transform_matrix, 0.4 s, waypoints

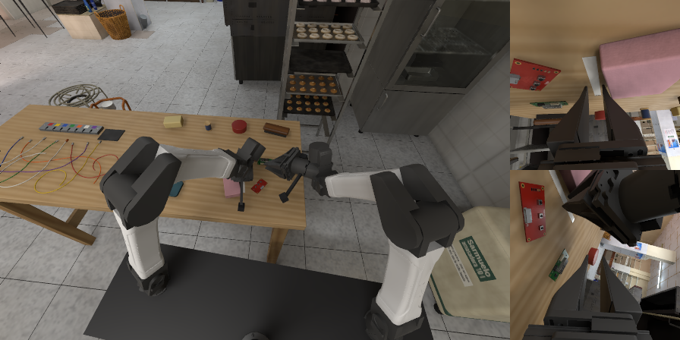R 466 39 90, 46 83 -31, 10 30 95, 17. L 453 130 13, 63 15 -76, -22 98 1, 19. Camera 27 12 648, 59 10 -80, 16 -99 0
right matrix: -0.881 0.098 0.463 0.466 0.470 0.302 0.830 0.039 -0.059 0.948 -0.312 0.090; gripper: 0.017
left matrix: -0.745 -0.222 0.630 0.453 -0.164 0.975 0.150 0.130 -0.647 0.008 -0.762 0.013; gripper: 0.019

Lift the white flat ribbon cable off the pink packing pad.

right matrix: -0.881 0.099 0.462 0.466 0.469 0.302 0.830 0.039 -0.058 0.948 -0.312 0.090
left matrix: -0.744 -0.214 0.633 0.454 -0.159 0.977 0.144 0.129 -0.649 0.006 -0.761 0.013; gripper: 0.015
